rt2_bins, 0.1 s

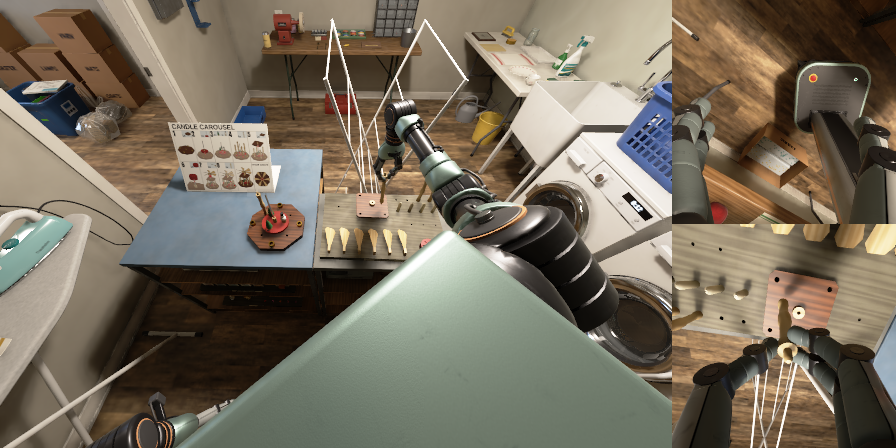R 492 -576 1013, -2 1 -100, 46 89 0, 7, tips 0 -12 146, 12 11 146, -12 13 148. L 225 255 924, 0 4 -100, -3 -100 -4, 126, tips 0 75 145, 12 -74 147, -12 -74 147. Base. Camera 109 -46 1597, 45 -35 -82, -61 -79 0

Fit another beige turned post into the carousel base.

0 133 146 128 129 129 142 255 128 128 128 128 128 128 128 128 128 128 128 128 128 128 128 0 128 128 128 128 128 128 128 128 128 128 128 128
